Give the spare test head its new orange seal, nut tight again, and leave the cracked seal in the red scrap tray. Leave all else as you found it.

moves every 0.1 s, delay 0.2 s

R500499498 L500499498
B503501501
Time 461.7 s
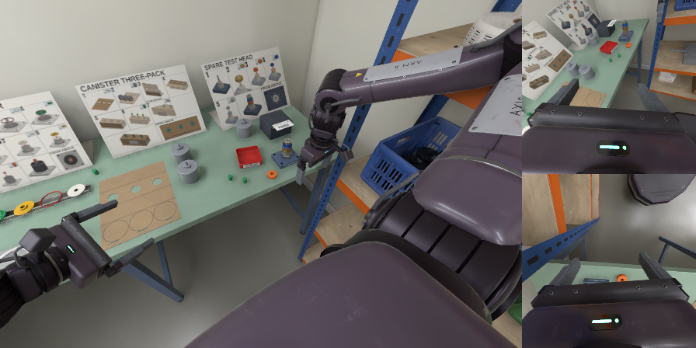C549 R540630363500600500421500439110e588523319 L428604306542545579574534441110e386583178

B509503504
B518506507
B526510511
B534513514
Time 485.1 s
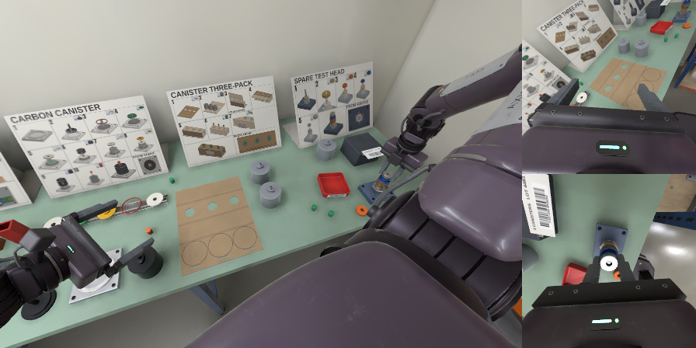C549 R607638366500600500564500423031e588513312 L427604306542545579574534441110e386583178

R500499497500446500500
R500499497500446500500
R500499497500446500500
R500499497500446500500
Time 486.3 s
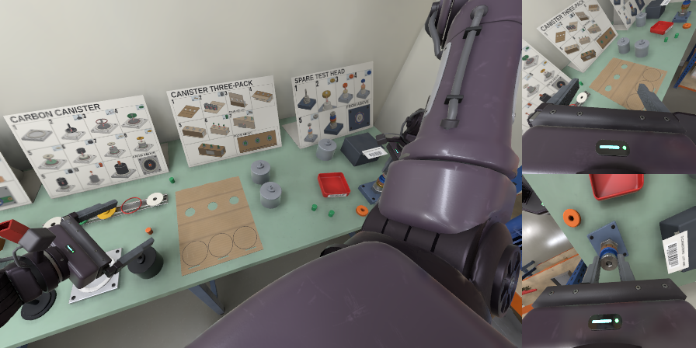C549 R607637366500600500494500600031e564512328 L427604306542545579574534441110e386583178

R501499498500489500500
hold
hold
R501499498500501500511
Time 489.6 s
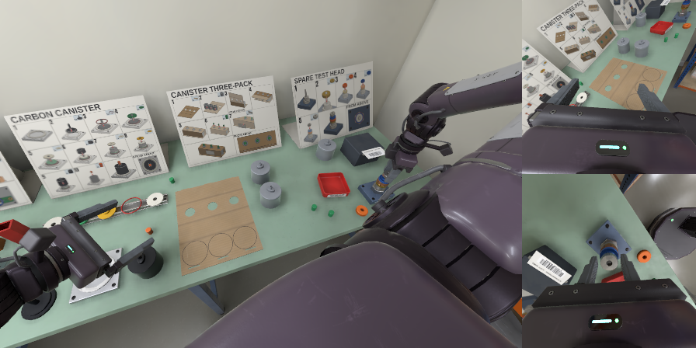C549 R607637366500600500458500409042e596519306 L427604306542545579574534441110e386584178

R499499498500554500500
R500499499500554500500
R500499499500550501500
R500499499500531500500
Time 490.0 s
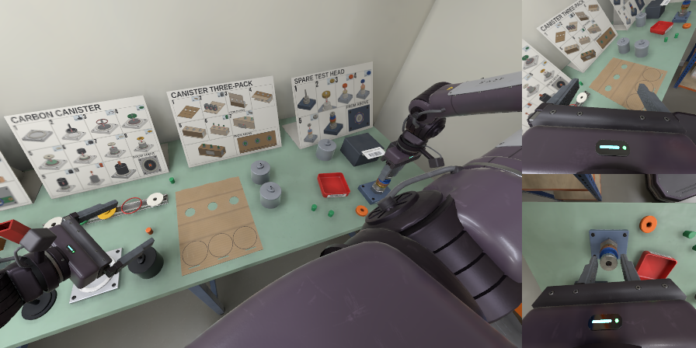C549 R607637366500600500405500470042e600523304 L427605306542545579574534441110e386584178

R500499498500511500500
hold
hold
hold
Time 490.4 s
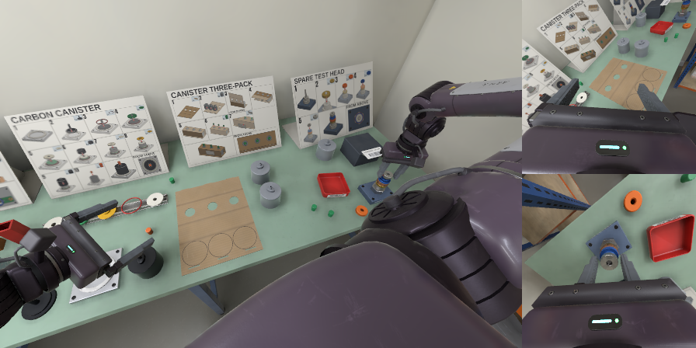C549 R607638366500600500402500519042e602526302 L427605306542545579574534441110e386584178

hold
R500499499500500500460
R500499499500500500460
R500499498500500500460
R500499498500500500460
hold
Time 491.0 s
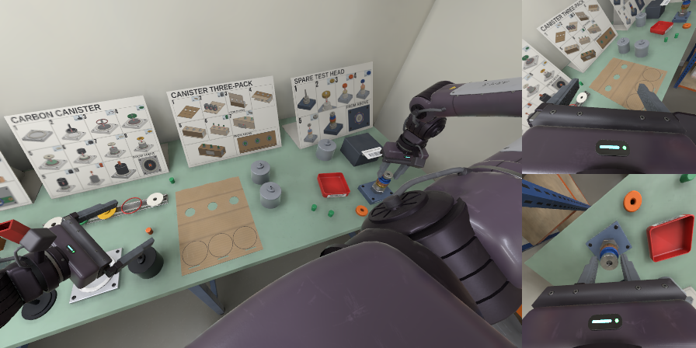C549 R607638366500600500402500518040e602526302 L427605306542545579574534441110e386584178

hold
R500499498501487500500
R500499498501465499500
R500499498500450499500
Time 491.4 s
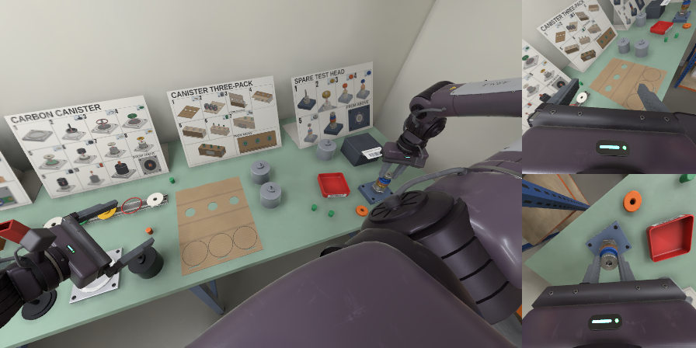C549 R607638366499600500401499516031e602526302 L427605306542545579574534441110e386584178

R500499498500446499500
R500499498500446499500
R500499498500446499500
R500499498500446499500e487488510
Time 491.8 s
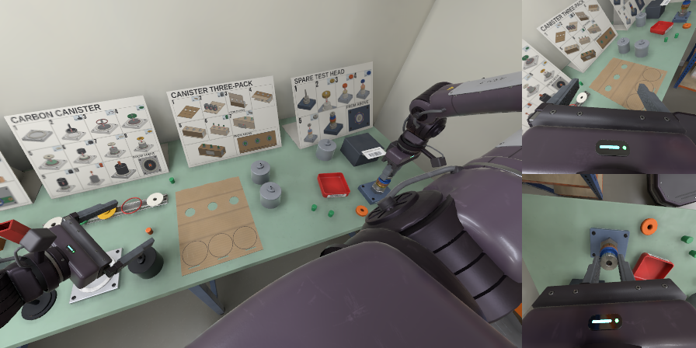C549 R607638366500600500417500445031e599522304 L427605306542545579574534441110e386584178

R500499498500445500500
R500499498501445500500
R500499498501445499500
R500499498501446499500
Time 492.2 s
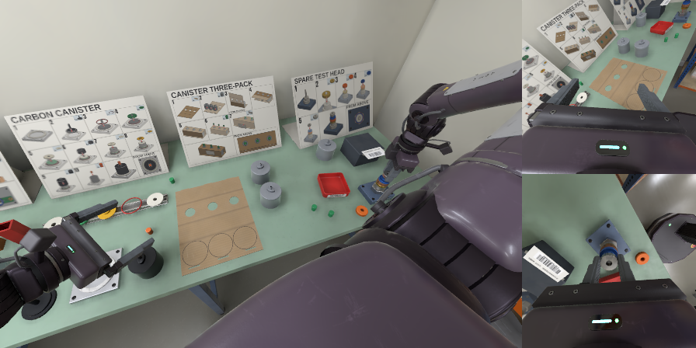C549 R607637366500600500485500401031e594517308 L427605306542545579574534441110e386584178

R500499498500446500500
R500499498500445500500
R500499498500446500500e482493512
R500499498500446500500
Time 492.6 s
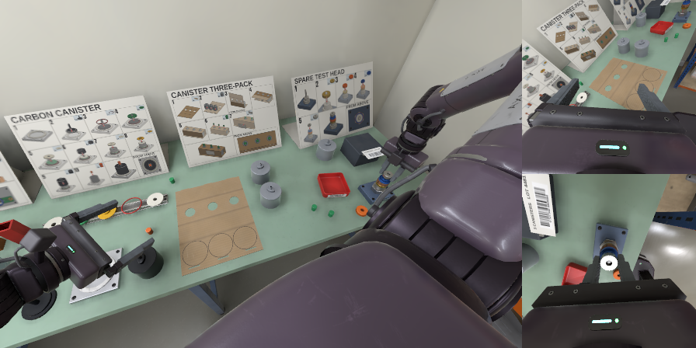C549 R607637366500600500564500423031e589514311 L427605306542545579574534441110e386584178

R500499498500445500500
R500499498500446500500
R500499498500446500500
R500499498500445500500
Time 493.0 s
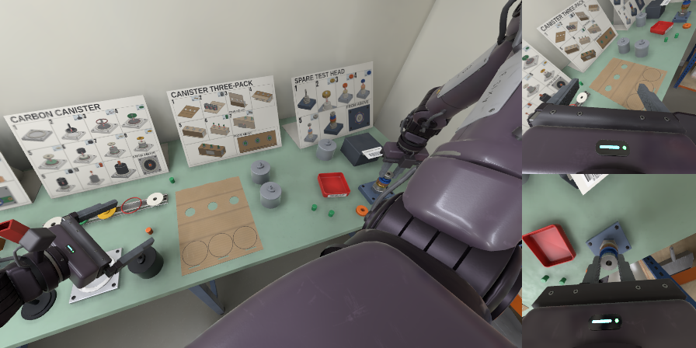C549 R607637366500600500600500496031e581510316 L427604306542545579574534441110e386583178

R500499498500446500500
R500499498500446500500e479502515
R500499498500446500500
R500499498500446500500
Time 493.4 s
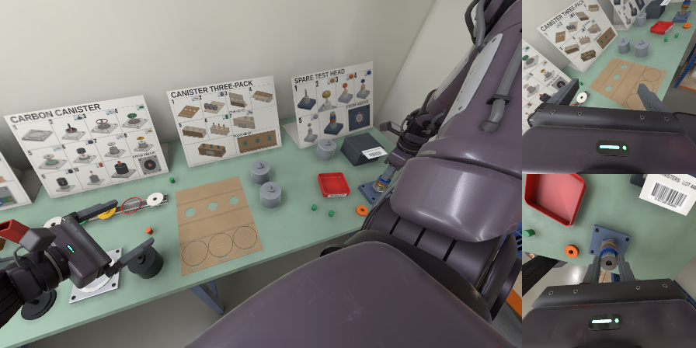C549 R607637366500600500570500571031e574510322 L427604306542545579574534441110e386583178

R500499498500446500500
R500499498500445500500
R500499498500445500500
R500499498500458500500
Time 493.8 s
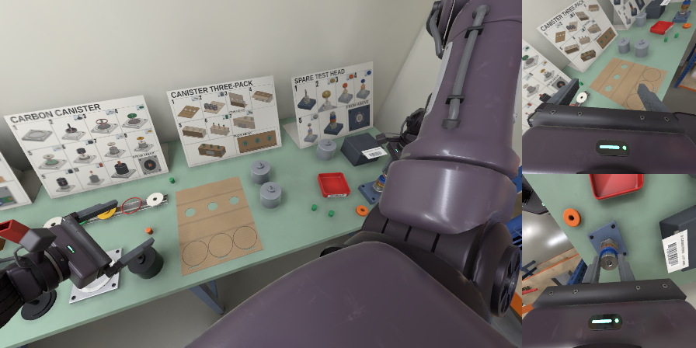C549 R607637366500600500494500600031e565512328 L428604306542545579574534441110e386583178

R500499498500481500500
hold
hold
hold
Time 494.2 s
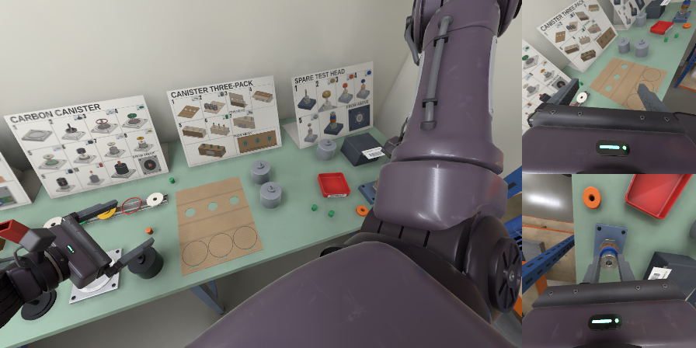C549 R607637365500600500448500585031e561515331 L428604306542545579574534441110e386583178

hold
R500499498500500500511
hold
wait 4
R500499499501512500500
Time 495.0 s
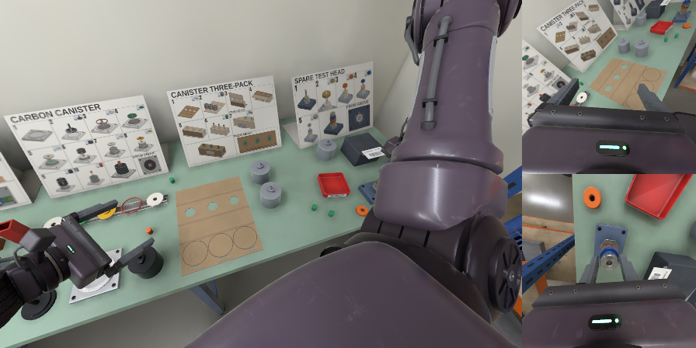C549 R607637365500600500448500585042e560515331 L428604306542545579574534441110e386583178

R500499499501533500500
R499499499500547500500
R499498499500551500500e513494491
R500498498500552500500
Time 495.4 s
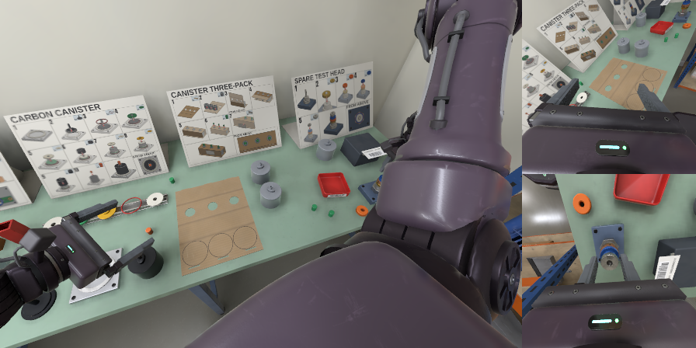C549 R607637365500600500479500598042e563513330 L428604306542545579574534441110e386583178

R500499498500552500500
R500499499500551500500
R500499499500551500500
R500499499500552500500
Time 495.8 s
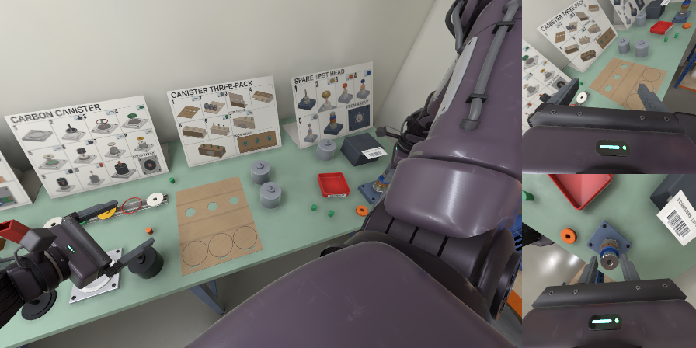C549 R607637365500600500555500583042e570511325 L427604306542545579574534441110e386584178

R500499499500552500500
R500499499500551500500
R500499498500551500500
R500498498500552499500e512503491
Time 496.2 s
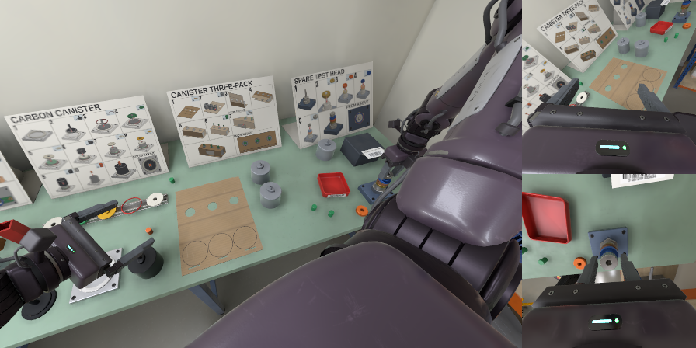C549 R607637366499600500598501519042e578510319 L427604306542545579574534441110e386584178

R500499499500552499500
R500499499500552500500
R500499499500551500500
R500499498500551500500
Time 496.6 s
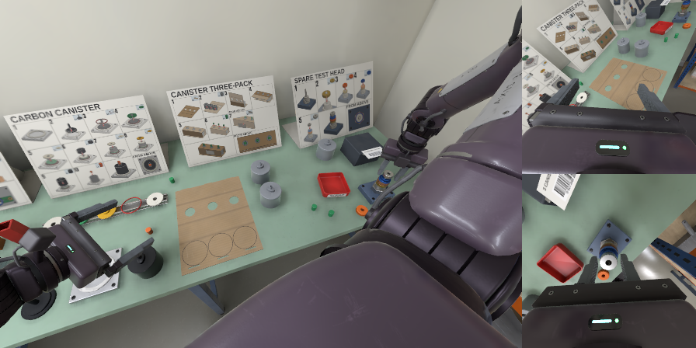C549 R607637366500600500582500442042e584511314 L427604306542545579574534441110e386583178

R500499498500552500500
R500499498500552500500
R499499499500552500500
R499499499500551500500e509509496
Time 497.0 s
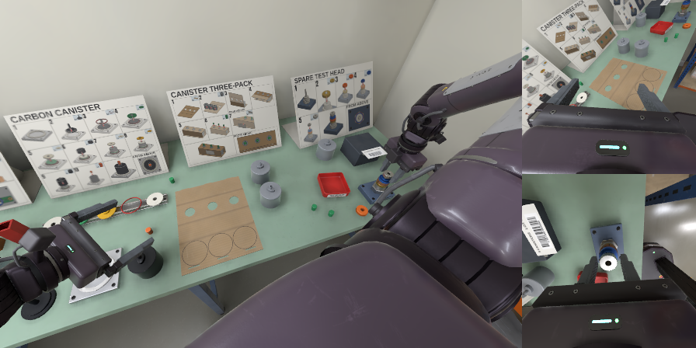C549 R607637366500600500515500401042e591515309 L427604306542545579574534441110e386583178

R500499499500551500500
R500499498500540500500
R500499498500519500500
hold
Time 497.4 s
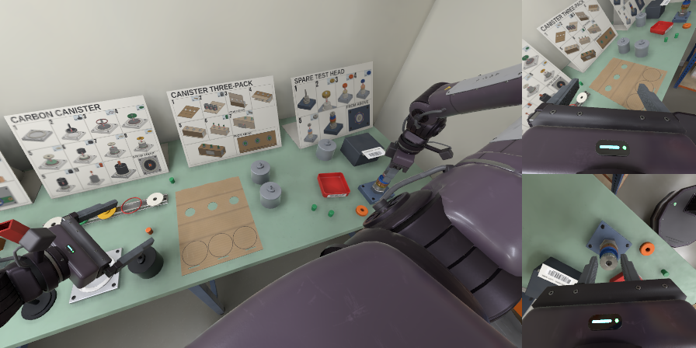C549 R607637366500600500442500418042e596519306 L427604306542545579574534441110e386583178

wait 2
R500499499500500500460
R500499499500500500460
R500499499500500500460
hold
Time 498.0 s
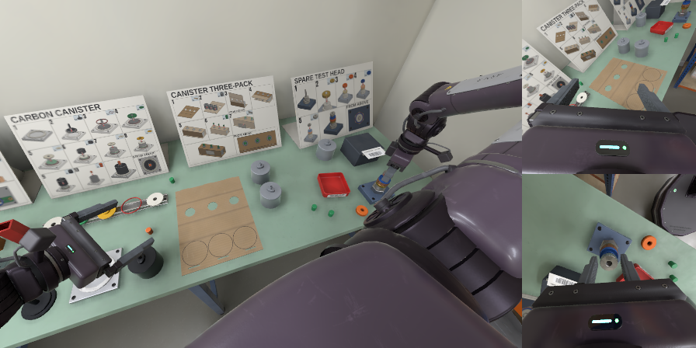C549 R607637366500600500435500424042e597520305 L427604306542545579574534441110e386584178

R499499498500500500463
hold
R499499498501488500500
R499499498501466500500
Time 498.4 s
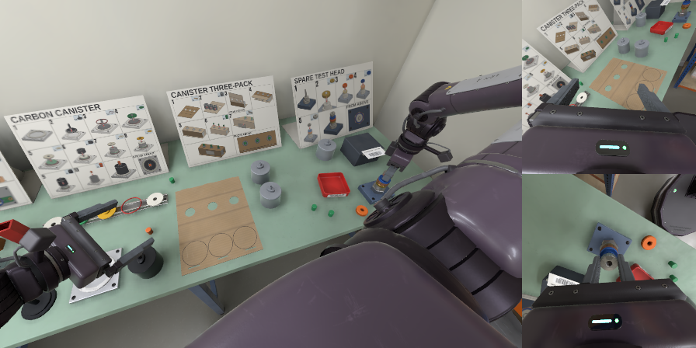C549 R607637366500600500435500424031e597520306 L427604306542545579574534441110e386584178

R499499498500452500500
R499499498500449500500
R499499498500448500500
R499499498500448499500
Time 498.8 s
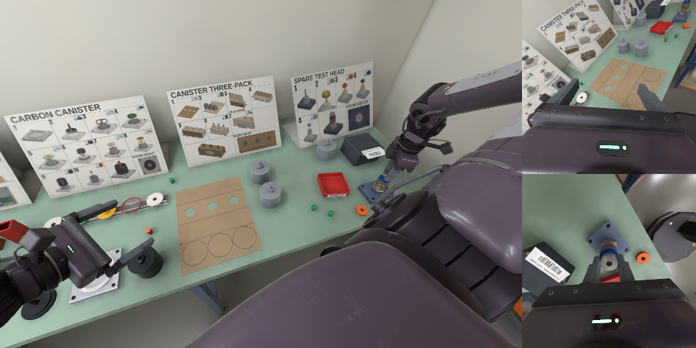C549 R607637366500600500483500402030e594517307 L427604306542545579574534441110e386583178

R499499498500448499500
R499499498500448500500e483491512
R499499497500447500500
R499499497500447500500
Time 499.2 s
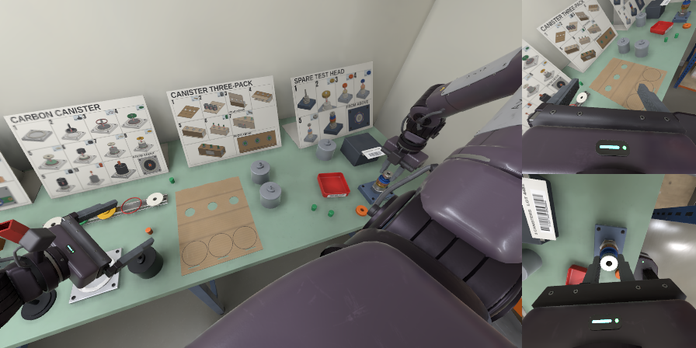C549 R607637366500600500558500419030e589514311 L427604306542545579574534441110e386583178

R499499497500448500500
R500499497500448500500
R500499497500448500500
R500499497500448500500
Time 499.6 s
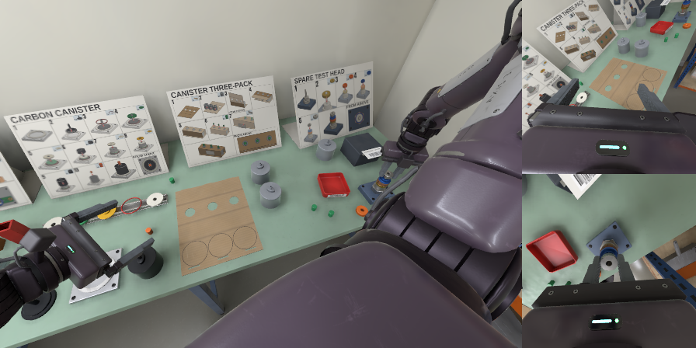C549 R607637366500600500599500486030e582510316 L427604306542545579574534441110e386583178

R500499497500448500500
R500499497500448500500e480502515
R500499497500448500500
R500499497500448499500
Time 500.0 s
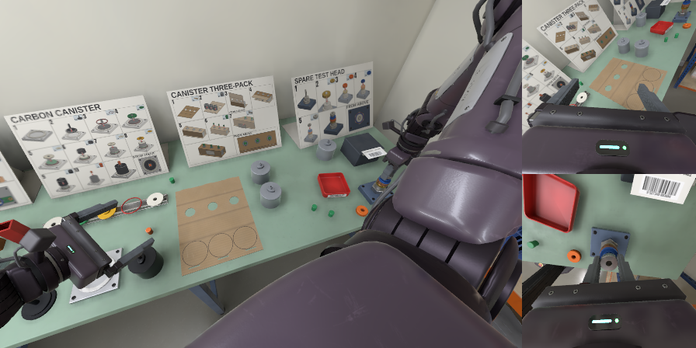C549 R607637366500600501579500561030e575510320 L427604306542545579574534441110e386583178

R501499497500448499500
R501499498500448499500
R501499498500448500500
R501499498500448500500
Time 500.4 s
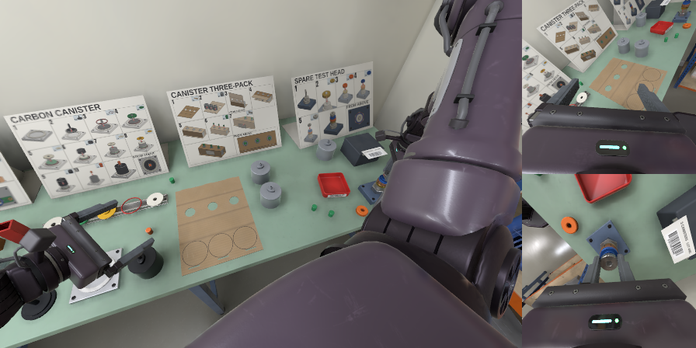C549 R607637366500600501512499599030e567511326 L427604306542545579574534441110e386583178

R501498498500460500500
R500496498500482499500
R500495498500496499500
hold
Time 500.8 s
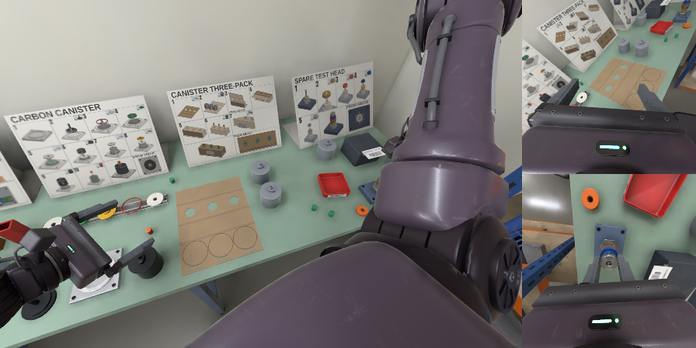C549 R607637365499600500449500586030e561514331 L428604306542545579574534441110e386583178

R500498499
hold
hold
R494491500500502500500
R485483501500505500500
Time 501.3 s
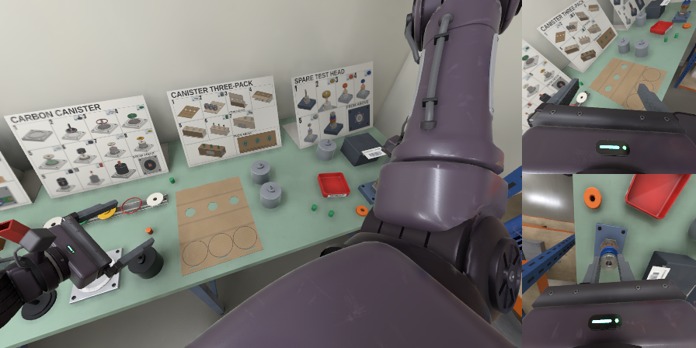C549 R607636365500600500448500585030e560514331 L428604306542545579574534441110e386583178

R469485503500510500500
R455490505500515500500e491479487
R449494507500518500500e503478481
R448496507500521500500e511483482
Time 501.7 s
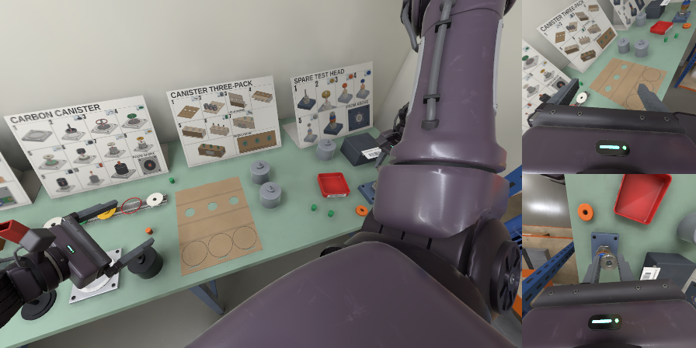C549 R597631367500600500458500591030e555509329 L427604306542545579574534441110e386583178

R448498507500524500500e515490486
R448499507500526501500e519497491
R448502507500526501500e522507497
R448506507500526500500e522517505
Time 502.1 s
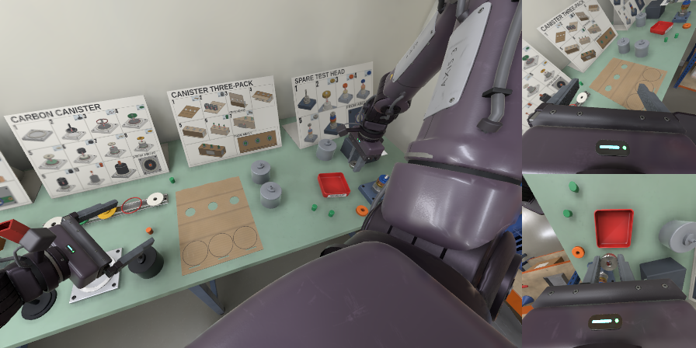C549 R574630371500600500491500600030e559501321 L428604306542545579574534441110e386583178

R450512507500526499500e515524514
R453519507501525499500
R460530505501523500500
R468537504500521501500
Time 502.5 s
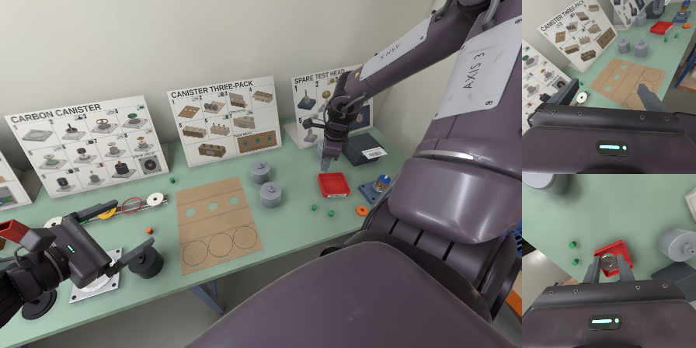C549 R551634375500600500531500595030e568507323 L428604306542545579574534441110e386584178

R480539502500517501500
R490536500501513500500
R496528499501508500500
R499521499501504501500
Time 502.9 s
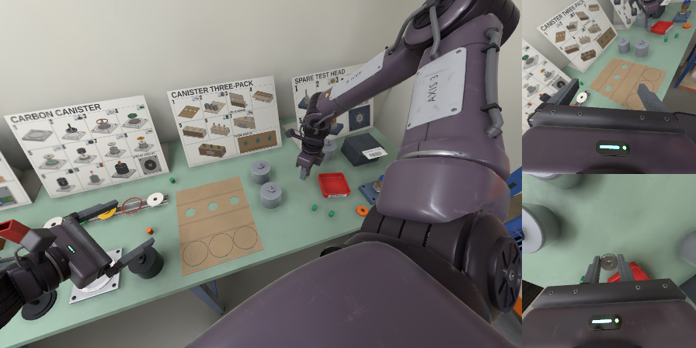C549 R539651376500600499558500582030e564521333 L428605306542545579574534441110e387583177

R500516499
R500513499
R500507498
hold
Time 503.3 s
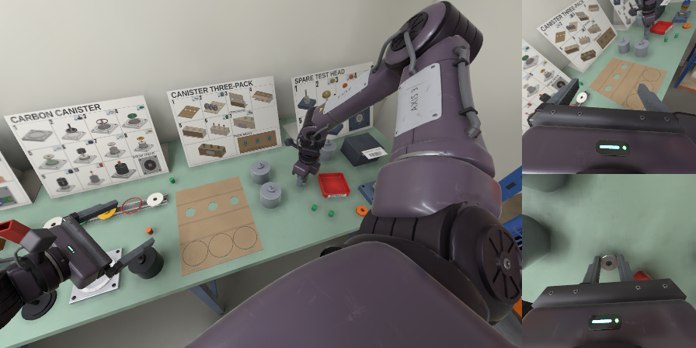C549 R538661377500600500562500578030e562529337 L428604306542545579574534441110e387583178

hold
R500499499500500500524
hold
hold
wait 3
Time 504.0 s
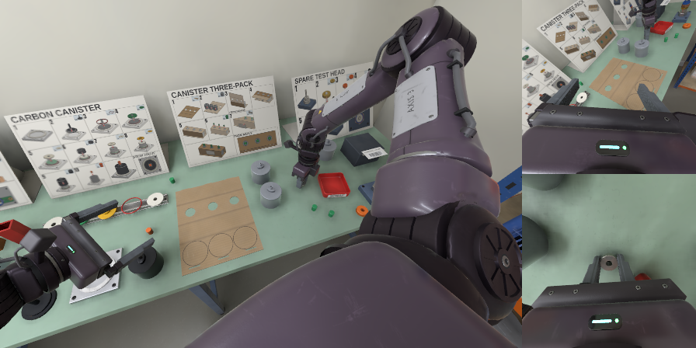C549 R538662377500600500562500578030e562530338 L428605306542545579574534441110e387583178

hold
hold
R501493499
R501483499500501500500
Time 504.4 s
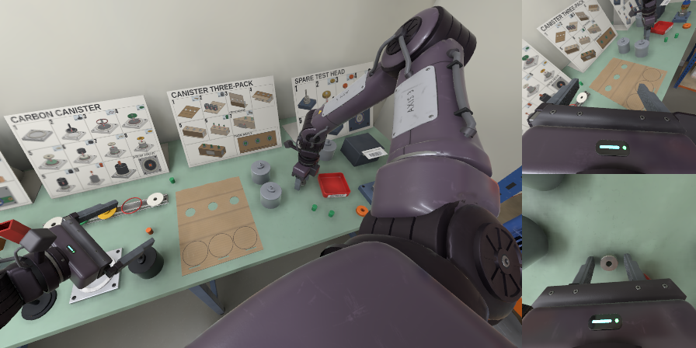C549 R538662377500600500562500578054e562530338 L428604306542545579574534441110e387583178

R502472498501505499500
R505463497503511498500
R511457497504517497500
R519456497505521497500
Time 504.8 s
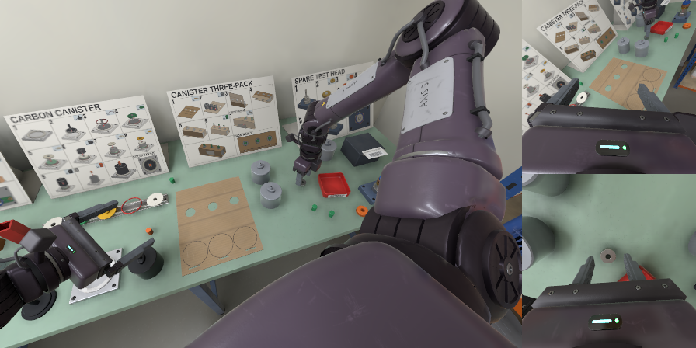C549 R539653377501600502567498575054e564525335 L428605306542545579574534441110e387583177

R528461496506523498500e523479475
R537468494507526498500
R544475492508528498500
R547483492509528498500
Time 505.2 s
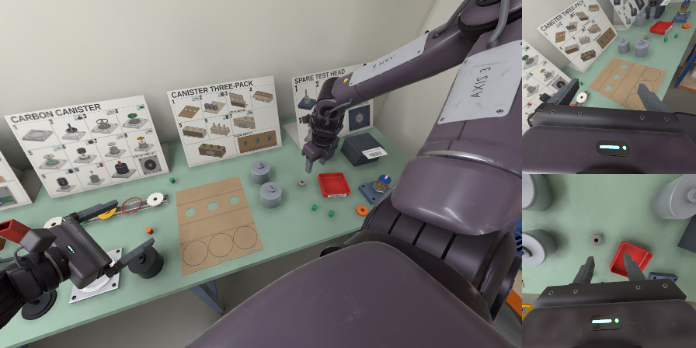C549 R549635376506599509587491549054e575515325 L428604306542545579574534441110e387583178

R548489492510529499500
R548494492511529500500e513491477
R549497491511528501500e511492479
R549498491511526502500e511494480
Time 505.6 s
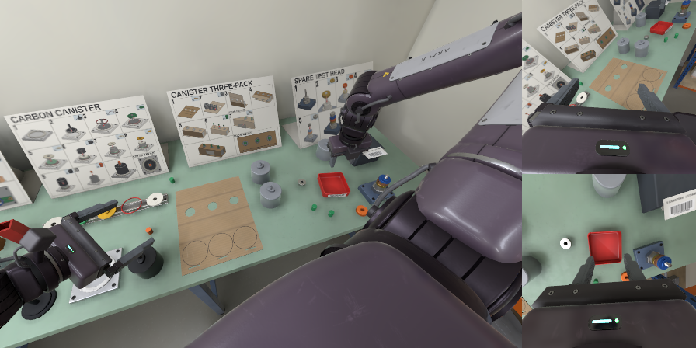C549 R569629373513597520599486504054e585510312 L428604306542545579574534441110e386583178

R549499491511525502500e510496482
R550501491511523502500e508498484
R547503492510519503500
R543504492508516502500
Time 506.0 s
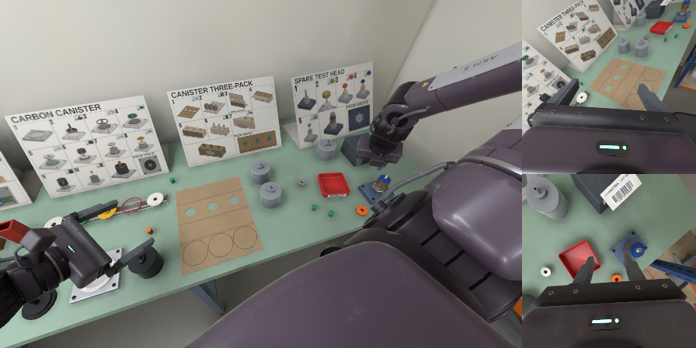C549 R591629369520594529592492463054e590507302 L428604306542545579574534441110e386584178

R531511494505512501500
R514521496503506501500
R503523498502502500500
R500520499501501500500
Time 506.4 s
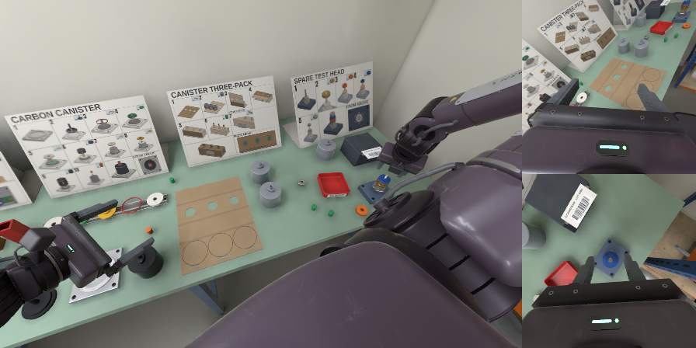C549 R607633367524591534582499443054e593508299 L427604307542545579574534441110e386584178

R500513498
R499505498
hold
hold
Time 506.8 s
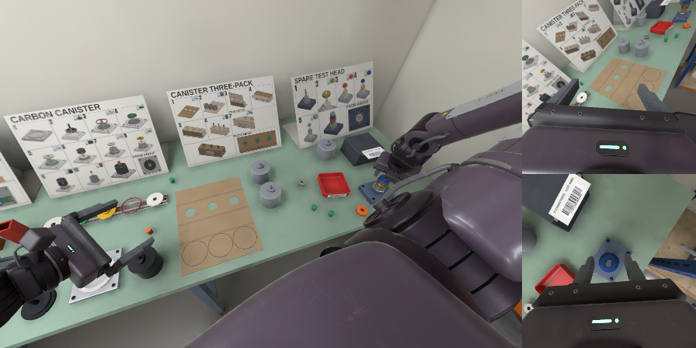C549 R607641367524591534581500442054e595513302 L427604306542545579574534441110e386584178

hold
R500499499500500500460
R500499498500500500460
R500499498500500500460
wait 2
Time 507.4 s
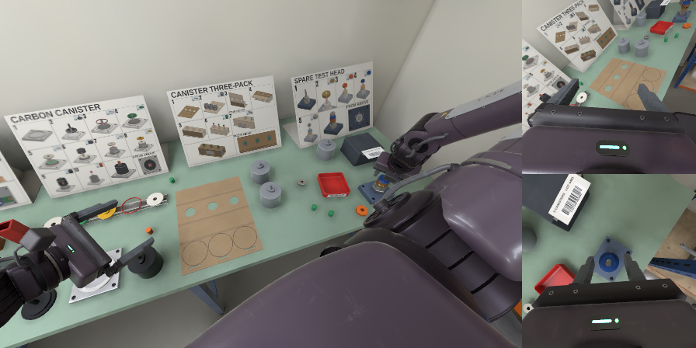C549 R607641367524591534582500442054e595514302 L427604306542545579574534441110e386584178

R500499499500500500460
R500499499500500500490
R500499499500500500490
R500494498500500500490
